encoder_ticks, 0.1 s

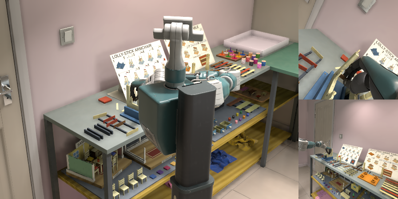R joints 71 53 -81 105 39 -43 48, 627 -115 94, 29 11 -95, 88 35 31, 0, tips 15 40 124, 24 54 125, 7 53 125, -10 43 55, -22 42 51. Torso joints 661. Base. Camera -1165 732 1037, 80 -42 -43, -46 -89 1
2853,2649,1124,3247,2489,1563,2599,0,15,40,124,24,54,125,7,53,125,-10,43,55,-22,42,51,661,0,0,2048

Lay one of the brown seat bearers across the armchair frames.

2853,2649,1121,3252,2480,1558,2609,0,16,50,120,23,50,124,6,47,122,-10,43,56,-22,42,50,661,0,0,2048
